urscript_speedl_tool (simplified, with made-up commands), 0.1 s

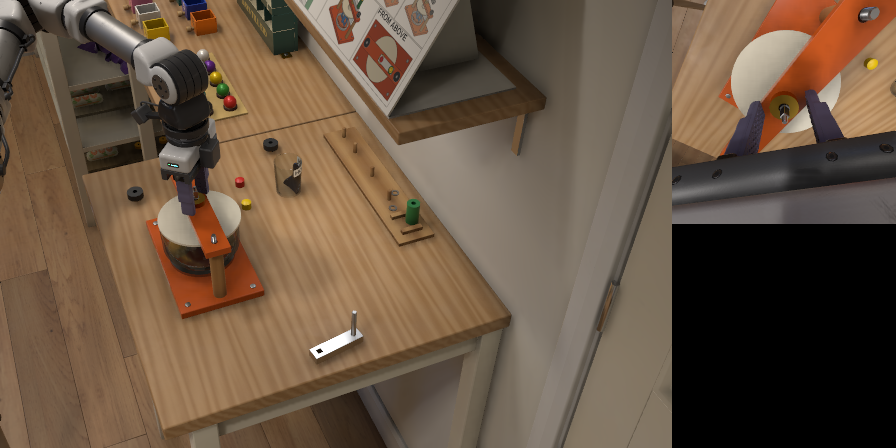R -212 886 1042, 0 100 0, 27 0 96, 46. Base. Camera 1028, 1 67 74, 100 -2 0

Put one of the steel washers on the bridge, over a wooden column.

speedl(in_tool([0.000, 0.000, 0.000, 0.00, 0.00, 0.00]), a=5)
rq_move(148)
set_base([0.000, 0.000, 0.00])
